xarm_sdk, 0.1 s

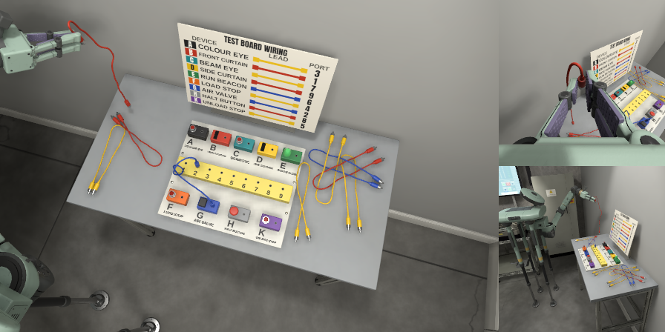R 764 52 1335, 80 -41 -44, -45 -89 0, 13. Base. Camera 439 -551 2020, 31 15 -94, 43 -90 -1
arm.set_servo_cartesian([763.8, 52.2, 1334.5, -179.9, -64.1, -27.0])
arm.set_gripper_position(91)
base.move(0.0, 0.0, 0.0)

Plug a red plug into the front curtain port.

arm.set_servo_cartesian([763.7, 52.0, 1334.4, -179.9, -64.1, -27.0])
arm.set_gripper_position(58)
base.move(-0.1, -0.1, 0.0)
